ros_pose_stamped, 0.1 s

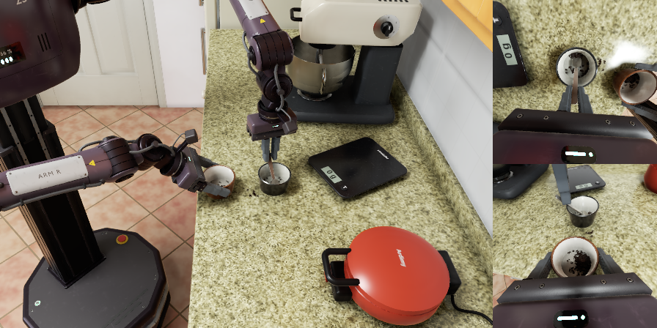R 452 227 35, 43 66 -62, 84 -54 0, 83. L 516 347 73, 3 -2 -100, -53 -85 0, 11. Camera 962 -299 762, -46 57 -68, 77 64 2
right_pose: {position: {x: 0.4515, y: 0.2272, z: 0.0351}, orientation: {x: -0.789, y: -0.430, z: -0.385, w: 0.209}}
right_gripper: {position: 0.0829}
left_pose: {position: {x: 0.5160, y: 0.3467, z: 0.0729}, orientation: {x: 0.961, y: -0.275, z: 0.017, w: 0.003}}
left_gripper: {position: 0.0112}

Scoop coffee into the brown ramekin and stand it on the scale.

right_pose: {position: {x: 0.4526, y: 0.2257, z: 0.0351}, orientation: {x: -0.789, y: -0.429, z: -0.386, w: 0.210}}
right_gripper: {position: 0.0700}
left_pose: {position: {x: 0.5187, y: 0.3446, z: 0.0708}, orientation: {x: 0.960, y: -0.275, z: 0.046, w: 0.013}}
left_gripper: {position: 0.0002}
